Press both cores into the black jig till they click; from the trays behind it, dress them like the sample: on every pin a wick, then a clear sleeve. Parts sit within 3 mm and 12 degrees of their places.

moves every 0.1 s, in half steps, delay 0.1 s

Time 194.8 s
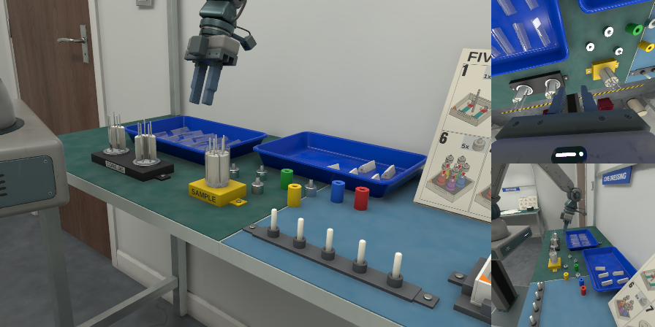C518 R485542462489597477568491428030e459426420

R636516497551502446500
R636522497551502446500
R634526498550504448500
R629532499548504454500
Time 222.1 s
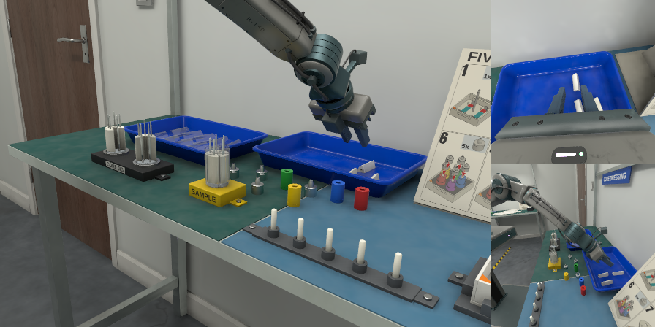C518 R563562465547573550573500431030e459479411

R529536514
R514528505
R504514501
hold
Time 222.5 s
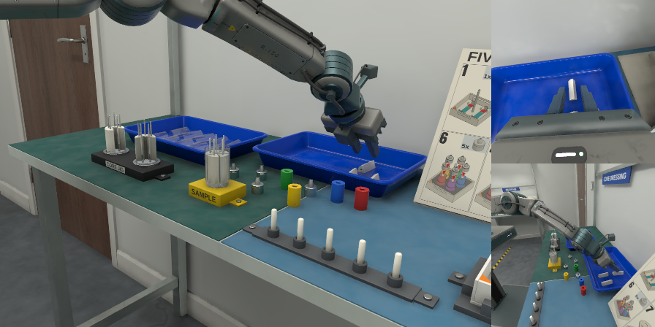C518 R566566466548572550573500431030e460491411

hold
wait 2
R499512502500498500500
R498522503500496500500
R498532503
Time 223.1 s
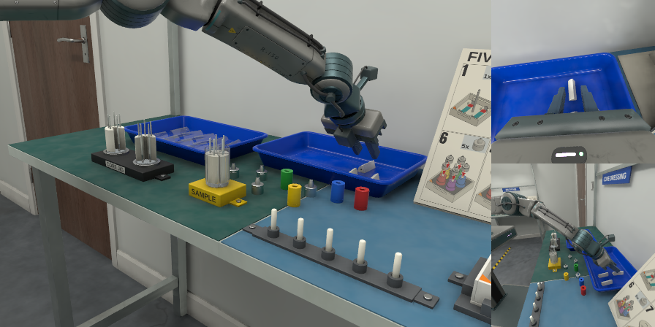C518 R566569466547572551573500432030e461493411

R499532502500498500492
R500532500
R500524500
R500514500
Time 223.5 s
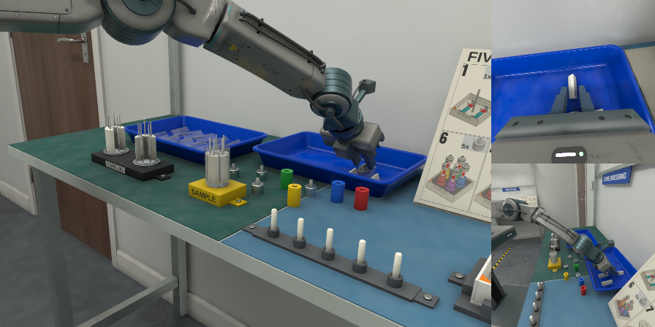C518 R566574466547572551574500433022e461499410

R500506500
hold
hold
R500502500500500500488
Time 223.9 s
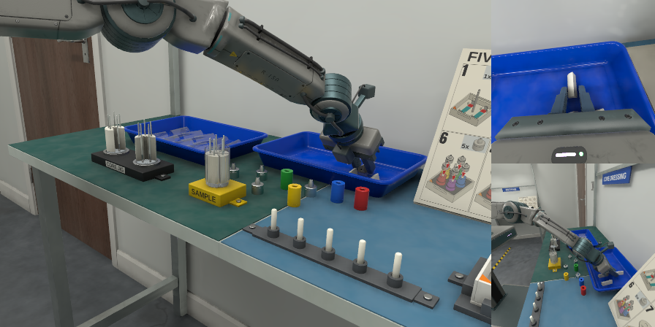C518 R566575467547572551574500433022e461499410

R500500500
hold
hold
hold
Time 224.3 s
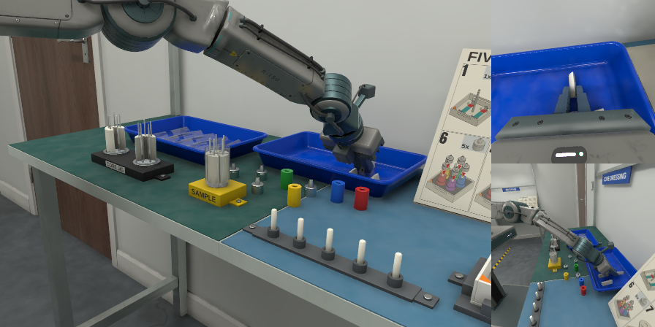C518 R566575467547572551574500433012e461499410

hold
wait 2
R500492500
R500484500498498499500
R496466499495494494500
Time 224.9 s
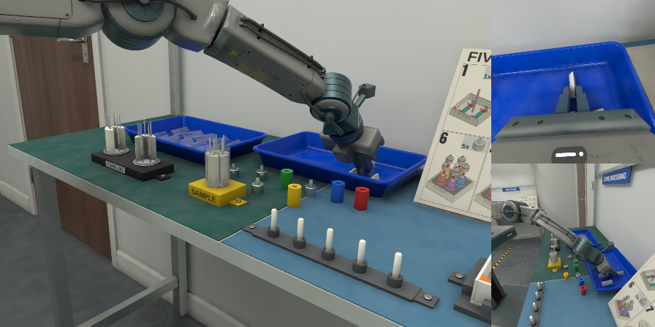C518 R565573466547572551575499434011e461498410

R490452497489486487500
R478438496481474479500
R465434494472462470500
R447434494464452461500
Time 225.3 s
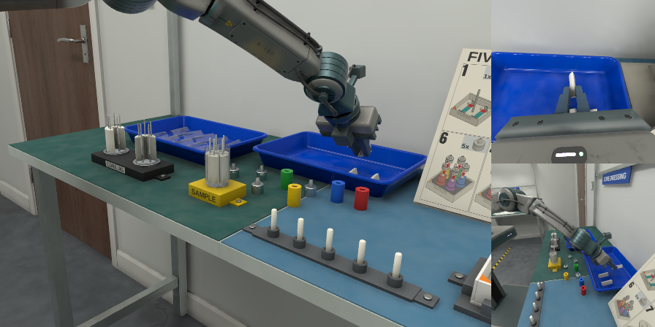C518 R560561466549572550584476452011e459480411

R433438491457446457500
R418444490450442454500
R408448488446438451500
R395452488444434452500
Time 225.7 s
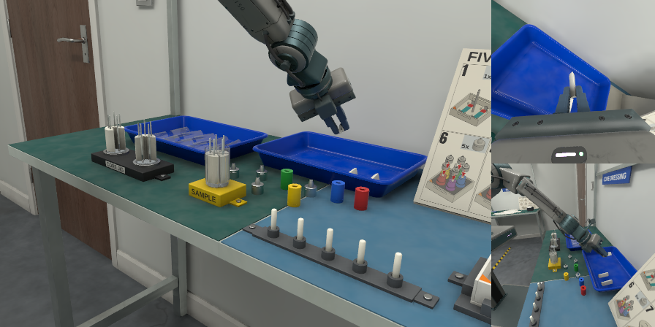C518 R546551464552572546582443496011e454455402

R389454486442432451500
R379458489439434451500
R374464490440436454500
R368468491442440458500
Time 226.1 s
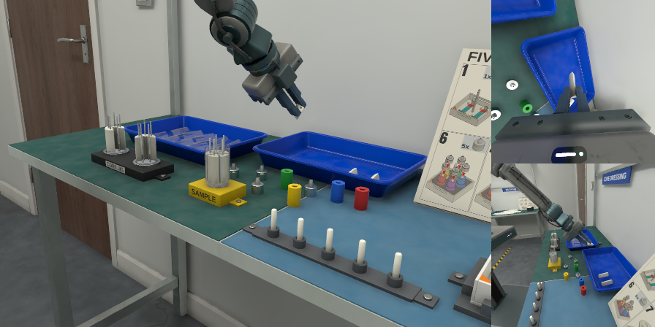C518 R521541462557572541547431555011e445437394

R368474488442444461500
R366478487446450466500
R367482490449456468500
R368486488454462472500e396452541
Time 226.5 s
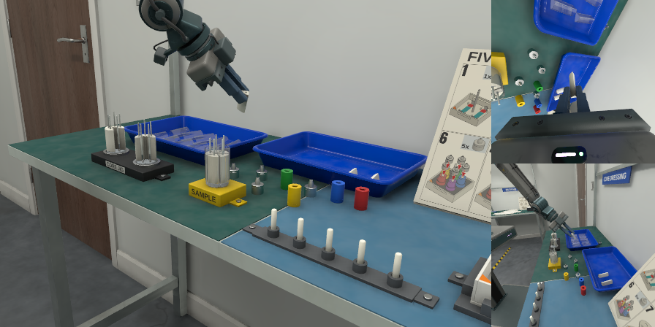C518 R493536460561571535505453588011e424422402

R368490488456466476500e400460536
R369494487461472479500e405468530
R375498489464478481500e412476526
R387504490469484485500
